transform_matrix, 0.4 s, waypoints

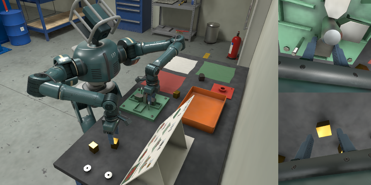R 495 -174 70, 0 -1 -100, 63 -78 1, 56. L 363 160 52, 0 1 -100, -42 91 1, 36. Base. Camera 1116 -477 819, -66 48 -58, 59 81 -1
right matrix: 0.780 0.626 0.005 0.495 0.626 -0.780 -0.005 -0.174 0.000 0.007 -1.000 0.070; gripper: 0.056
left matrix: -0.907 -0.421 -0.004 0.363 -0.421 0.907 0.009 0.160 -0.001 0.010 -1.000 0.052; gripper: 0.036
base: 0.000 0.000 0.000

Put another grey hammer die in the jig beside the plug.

right matrix: 0.780 0.626 0.005 0.494 0.626 -0.780 -0.005 -0.174 0.001 0.007 -1.000 0.070
left matrix: -0.907 -0.421 -0.003 0.363 -0.421 0.907 0.009 0.159 -0.001 0.009 -1.000 0.052; gripper: 0.051
